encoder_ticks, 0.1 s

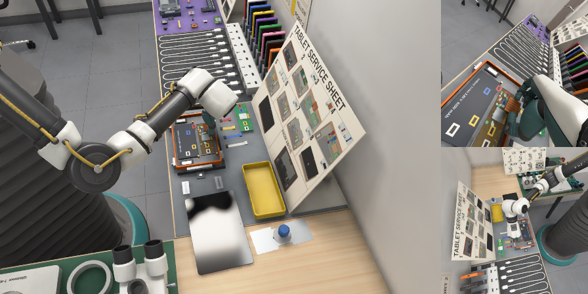R joints 8 38 93 67 -74 -51, 438 -363 803, 0 0 -100, 63 78 0, 15, tips 17 26 107, 17 66 108, 6 45 64, -10 42 58, -22 41 52. Torso joints 372. Base. Camera -60 -851 1541, 48 43 -77, 65 -76 -2
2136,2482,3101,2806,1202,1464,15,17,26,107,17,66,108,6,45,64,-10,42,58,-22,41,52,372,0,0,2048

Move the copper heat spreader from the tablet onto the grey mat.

2243,2396,3009,2725,1152,1433,0,17,30,105,18,60,106,6,45,64,-10,41,58,-21,41,52,372,0,0,2048
